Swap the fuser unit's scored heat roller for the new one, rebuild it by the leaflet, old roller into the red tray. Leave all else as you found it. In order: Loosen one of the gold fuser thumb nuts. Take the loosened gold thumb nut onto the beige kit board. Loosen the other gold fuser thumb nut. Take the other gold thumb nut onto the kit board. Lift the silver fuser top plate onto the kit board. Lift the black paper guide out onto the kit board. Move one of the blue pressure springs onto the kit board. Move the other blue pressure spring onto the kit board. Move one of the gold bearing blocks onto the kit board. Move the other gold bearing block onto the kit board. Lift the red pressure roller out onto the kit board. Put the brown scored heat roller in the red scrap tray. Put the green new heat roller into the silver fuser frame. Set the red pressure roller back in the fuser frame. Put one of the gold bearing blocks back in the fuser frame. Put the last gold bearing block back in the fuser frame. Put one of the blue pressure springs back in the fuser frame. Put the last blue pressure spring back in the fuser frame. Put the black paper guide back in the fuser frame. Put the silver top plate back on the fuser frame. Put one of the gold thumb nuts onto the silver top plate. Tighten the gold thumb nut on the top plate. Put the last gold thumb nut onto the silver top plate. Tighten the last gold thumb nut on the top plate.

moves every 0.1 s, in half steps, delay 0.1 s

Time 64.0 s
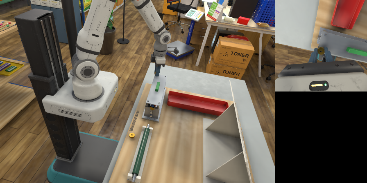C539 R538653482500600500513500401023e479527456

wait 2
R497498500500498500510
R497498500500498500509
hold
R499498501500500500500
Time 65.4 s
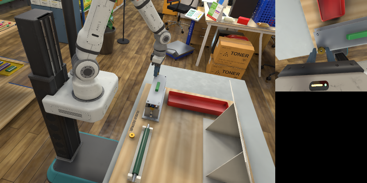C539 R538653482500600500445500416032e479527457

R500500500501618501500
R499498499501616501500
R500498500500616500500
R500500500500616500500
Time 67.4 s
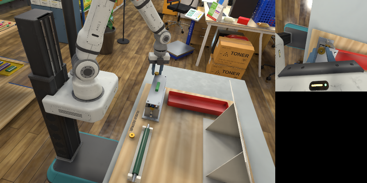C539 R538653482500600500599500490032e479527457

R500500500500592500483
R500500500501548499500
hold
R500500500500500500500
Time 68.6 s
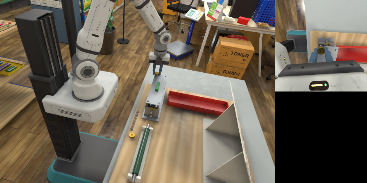C539 R538653482500600500599500511023e479527456

R499498501500382500500
R499498501500380500500
R499498501499380499500
R499498501499382499500
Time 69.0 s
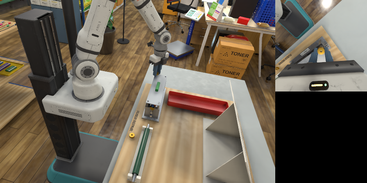C539 R538653482500600500566500575023e479527456

R499498501499382499500
R499498501499382499500
R499498501499382499500
R499498501499382499500
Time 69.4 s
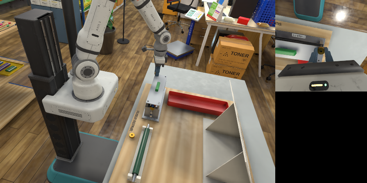C539 R538653482500600500477500597023e479527456

R499498501497382500500
R499498501499382499500
R499498501499382499500
R499498501499382499500
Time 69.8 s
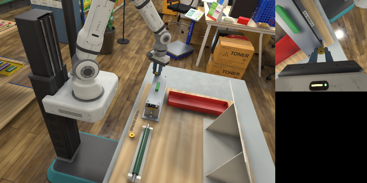C539 R538653482500600500412500547023e479527456

R499498501499380499500
R499498501499380499500
R499498501499382499500
R499498501499382499500
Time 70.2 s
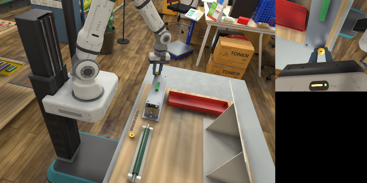C539 R538653482499600500406499465023e479527457

R499498501499382499500
R499498501500382497500
R499498501501382499500
R499498501500382500500
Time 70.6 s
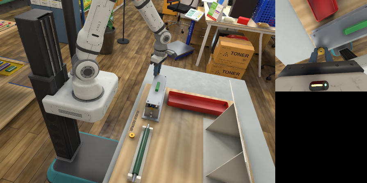C539 R538653482500600500454500411023e479527456

R499500501500406500500
R499500501500452500500
R499500501500486500500
hold
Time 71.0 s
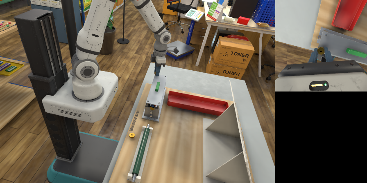C539 R538653482500600500515500401023e479527456

hold
R499500501500500500510
R499500501500500500509
hold
hold
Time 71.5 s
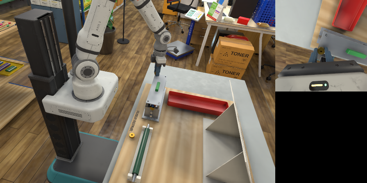C539 R538653482500600500516500401032e479527457

hold
hold
R500498500500526500500
R500498500500570500500
R500500500500604500500
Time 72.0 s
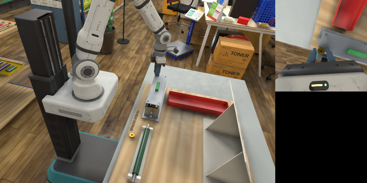C539 R538653482500600500503500400032e479527456

R500500500500616500500
R499500499500616500500
R499498499501616501500
R500500500503618500500
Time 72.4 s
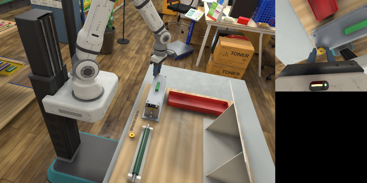C539 R538653482500600500436500423032e479527457

R503500500500618500500
R500500500500616500500
R500500500501616501500
R499500499501616501500
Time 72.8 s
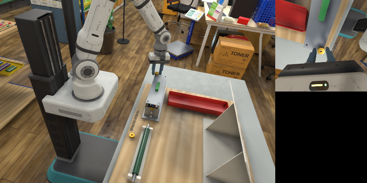C539 R538653482500600500400500496032e479527456

R500498500501618501500
R500498500500618500500
R500500500500616500500
R500500500501616501500
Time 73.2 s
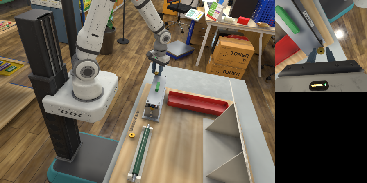C539 R538653482500600500431500573032e479527456

R500500500501616501500
R500500500501618501500
R499500501500616500500
R500500500500616500500
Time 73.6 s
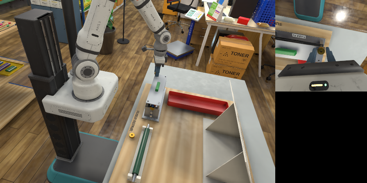C539 R538653482500600500509500600032e479527456

R500500500500616500500
R500500500501618501500
R500500500503618500500
R500498500501618499500
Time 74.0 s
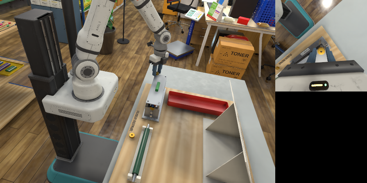C539 R538653482500600500580500560032e479527457

R500498500500616500500
R500500500501616501500
R500500500501616501500
R499500499500592500483
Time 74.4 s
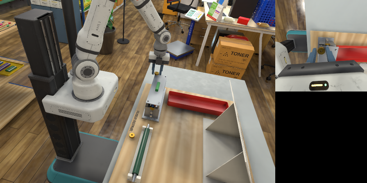C539 R538653482500600500598500480032e479527456

R500500500500546500500
hold
hold
R499500501500500500500
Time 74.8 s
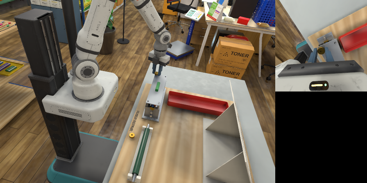C539 R538653481500600500581500442024e479527456

hold
R499500501500474500500
R499498501500430500500
R499498501499396499500
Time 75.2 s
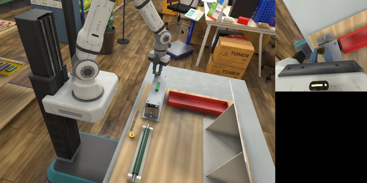C539 R538653481500600500592500460023e479527456

R499498501499384499500
R499498501499382499500
R499498501500382500500
R499498501499382499500
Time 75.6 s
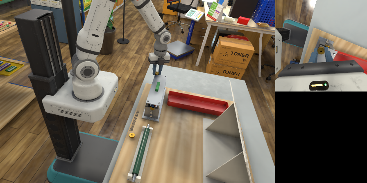C539 R538653481500600500595500532023e479527456

R499498501499380499500
R499498501500380500500
R499498501500382500500
R497500500499382499500
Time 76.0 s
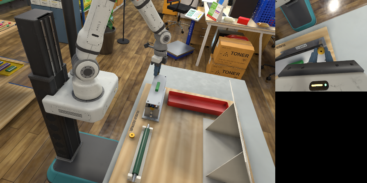C539 R538653482500600500529500596023e479527456

R497498500499382499500
R497498500499382499500
R497498500499382501500
R497498500497382500500
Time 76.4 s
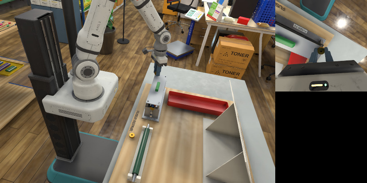C539 R538653482500600500456500590023e479527456

R497498500499382499500
R497500500499384499500
R497500500499384499500
R497498500499382499500
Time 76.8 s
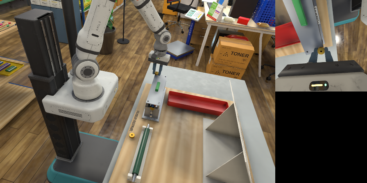C539 R538653482500600500404500528023e479527456

R497498500499382499500
R497498500499382499500
R497500500499382499500
R499500501499382499500
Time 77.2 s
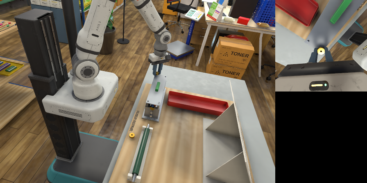C539 R538653482500600500422500437023e479527456

R499498501499382499500
R499498501499382499500
R499498501499382499500
R499498501500408500500
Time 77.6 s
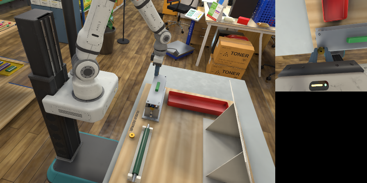C539 R538653482500600500495500400023e479527456

R499500501500454500500
R499500501500486500500
hold
hold
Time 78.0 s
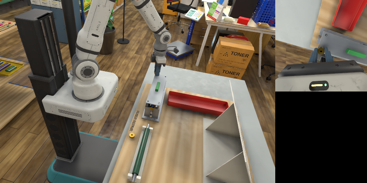C539 R538653482500600500516500401023e479527456

R499500501500500500510
R499500501500500500509
hold
hold
R501498499500526500500
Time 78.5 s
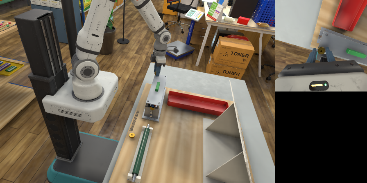C539 R538653482500600500517500401032e479527456

R500498497500572500500
R500500500500604500500
R500500500503616500500
R500500500503616500500
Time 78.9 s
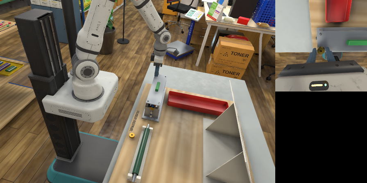C539 R538653482500600500464500407032e479527456

R499498499500616500500
R500500500499616501500
R501500501501618501500
R500500500501618501500
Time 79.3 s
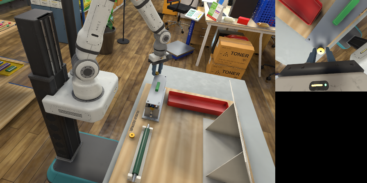C539 R538653482500600500406500465032e479527456

R499498499500616500500
R500500500500616500500
R500500500501618501500
R500500500501618501500
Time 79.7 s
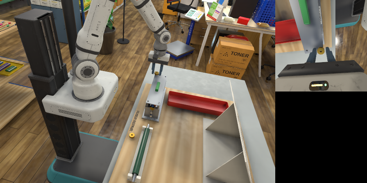C539 R538653482500600500407500538032e479527456

R500500500500616500500
R500500500500616500500
R500500500501616501500
R500500500503618500500
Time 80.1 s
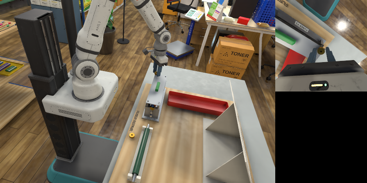C539 R538653482500600500467500594032e479527456

R500500500500618500500
R500498500500616500500
R500498500501616501500
R500500500503616500500
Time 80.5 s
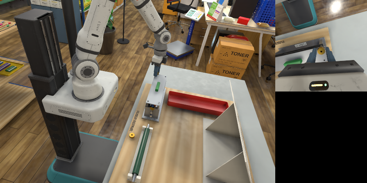C539 R538653482500600499549500587032e479527456

R500500500500616500500
R499500501500618500500
R499500501501618501500
R500500500503616500500
